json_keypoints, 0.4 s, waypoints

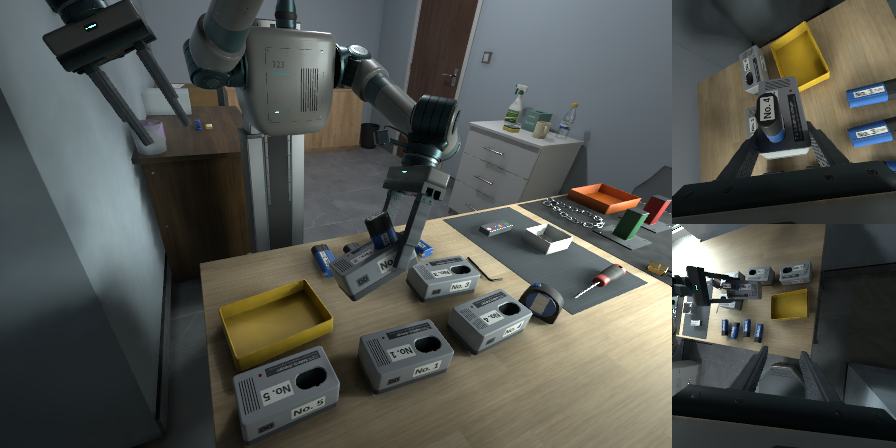R 484 -390 1111, 27 38 -89, -12 -90 -42, 58. L 741 -80 923, 25 -43 -87, -92 16 -35, 75. Camera 1075 -406 1258, -73 45 -52, 49 87 6
{"right": {"points": [452.0, -434.7, 1217.2, 489.2, -354.4, 1127.2, 479.6, -425.0, 1094.4]}, "left": {"points": [710.0, -28.6, 1026.4, 696.8, -72.8, 905.9, 784.4, -87.9, 939.2]}}

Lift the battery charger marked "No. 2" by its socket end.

{"right": {"points": [562.4, -386.4, 1201.1, 581.6, -295.1, 1116.1, 583.0, -363.9, 1078.6]}, "left": {"points": [687.0, -89.1, 1046.3, 716.2, -108.7, 924.0, 782.5, -128.8, 972.2]}}
